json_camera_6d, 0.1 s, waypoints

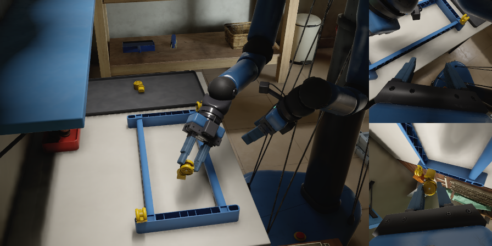R 12 103 1042, -41 86 -30, 82 49 30, 32. L 195 24 1143, -54 43 73, 55 -48 69, 71. Base. Camera 801, 0 -83 -56
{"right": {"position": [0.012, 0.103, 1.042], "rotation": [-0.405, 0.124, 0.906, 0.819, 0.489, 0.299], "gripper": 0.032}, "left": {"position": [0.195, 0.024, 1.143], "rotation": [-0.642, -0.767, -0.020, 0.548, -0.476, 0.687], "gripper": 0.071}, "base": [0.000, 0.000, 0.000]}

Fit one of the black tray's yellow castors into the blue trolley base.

{"right": {"position": [0.012, 0.103, 1.042], "rotation": [-0.398, 0.125, 0.909, 0.825, 0.482, 0.295], "gripper": 0.000}, "left": {"position": [0.195, 0.024, 1.144], "rotation": [-0.634, -0.773, -0.015, 0.550, -0.465, 0.694], "gripper": 0.071}, "base": [-0.019, 0.000, 0.097]}
